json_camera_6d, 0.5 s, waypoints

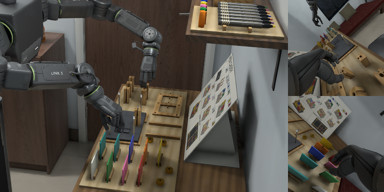R -103 101 1389, -4 90 44, 99 10 -11, 18, tips 13 24 105, 20 55 106, 5 55 105, -8 34 56, -18 32 50. L 2 -53 1829, -4 90 44, 15 -43 89, 32, tips 13 -17 104, 20 -61 105, 5 -62 105, -8 -34 55, -18 -33 50. Base. Camera 868, 4 -90 -44
{"right": {"position": [-0.103, 0.101, 1.389], "rotation": [0.141, -0.433, 0.890, 0.989, 0.097, -0.110], "gripper": 0.018, "thumb": [0.013, 0.024, 0.105], "index": [0.020, 0.055, 0.106], "middle": [0.005, 0.055, 0.105], "ring": [-0.008, 0.034, 0.056], "little": [-0.018, 0.032, 0.050]}, "left": {"position": [0.002, -0.053, 1.829], "rotation": [-0.988, -0.101, 0.115, 0.148, -0.430, 0.890], "gripper": 0.032, "thumb": [0.013, -0.017, 0.104], "index": [0.020, -0.061, 0.105], "middle": [0.005, -0.062, 0.105], "ring": [-0.008, -0.034, 0.055], "little": [-0.018, -0.033, 0.050]}, "base": [0.000, 0.000, 0.000]}

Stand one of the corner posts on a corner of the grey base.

{"right": {"position": [-0.103, 0.101, 1.389], "rotation": [0.142, -0.433, 0.890, 0.989, 0.097, -0.110], "gripper": 0.019, "thumb": [0.013, 0.024, 0.105], "index": [0.020, 0.055, 0.106], "middle": [0.005, 0.055, 0.105], "ring": [-0.008, 0.034, 0.056], "little": [-0.018, 0.033, 0.050]}, "left": {"position": [0.002, -0.027, 1.840], "rotation": [-0.988, -0.101, 0.115, 0.148, -0.430, 0.891], "gripper": 0.027, "thumb": [0.013, -0.020, 0.104], "index": [0.020, -0.057, 0.105], "middle": [0.005, -0.059, 0.105], "ring": [-0.008, -0.034, 0.054], "little": [-0.018, -0.033, 0.050]}, "base": [0.000, 0.000, 0.000]}
